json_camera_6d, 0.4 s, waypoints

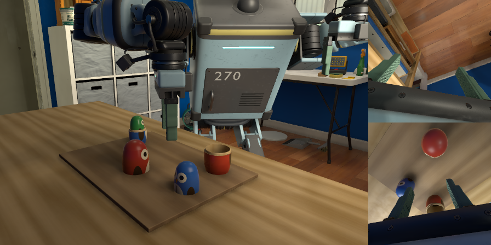R -30 12 587, 0 96 28, -17 -28 94, 64. L 427 -137 750, 0 96 28, 100 -2 6, 110. Base. Camera 281, 0 -96 -28
{"right": {"position": [-0.030, 0.012, 0.587], "rotation": [-0.985, 0.049, -0.166, -0.173, -0.279, 0.944], "gripper": 0.064}, "left": {"position": [0.427, -0.137, 0.750], "rotation": [-0.059, -0.277, 0.959, 0.998, -0.017, 0.056], "gripper": 0.110}, "base": [0.000, 0.000, 0.000]}

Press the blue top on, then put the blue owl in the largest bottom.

{"right": {"position": [0.004, 0.036, 0.526], "rotation": [-0.678, 0.197, -0.708, -0.735, -0.189, 0.651], "gripper": 0.064}, "left": {"position": [0.427, -0.136, 0.750], "rotation": [-0.059, -0.278, 0.959, 0.998, -0.016, 0.057], "gripper": 0.110}, "base": [0.000, 0.000, 0.000]}
